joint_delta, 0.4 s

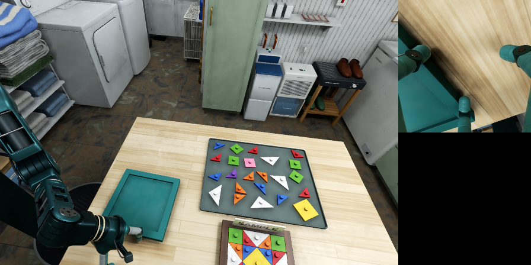R joints 110 44 67 36 -91 122, -47 -540 28, 0 0 -100, -71 70 0, 98, tips 0 -57 153, 50 29 152, -49 28 152. Torso joints 603. Base. Camera -100 -816 732, 63 28 -73, 44 -90 4

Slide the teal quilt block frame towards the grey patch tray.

R432442603477496577503t500498500i500500500m498502500 B500500500
